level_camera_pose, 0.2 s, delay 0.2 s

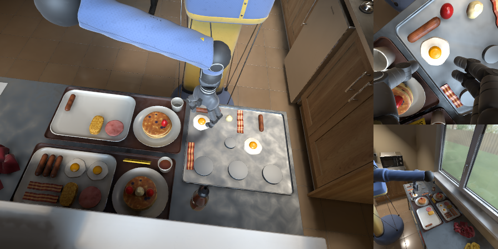R 127 856 551, 1 100 -1, 75 -1 -66, 69, tips 0 -47 174, 15 45 176, -15 45 176. Base. Camera 938, 6 86 51, 100 -7 0
R532714388501600499575499434069t500500500i500500500m500500500 B500500500

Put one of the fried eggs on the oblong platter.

R533724390501600499564499423069m500500499
